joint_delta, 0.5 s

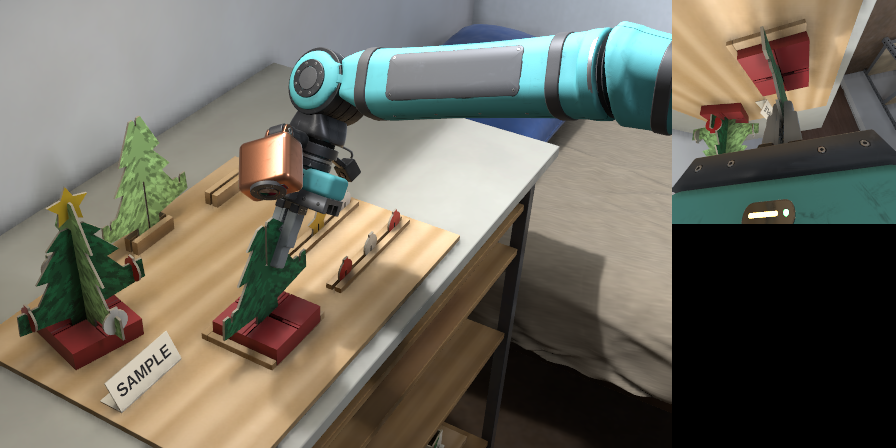R joints 8 -2 111 36 76 -104, 632 46 115, 5 57 -82, -100 9 0, 3. Camera 134 877 842, 36 -73 -57, -89 -45 1

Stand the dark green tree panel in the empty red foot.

R497499499494498504527
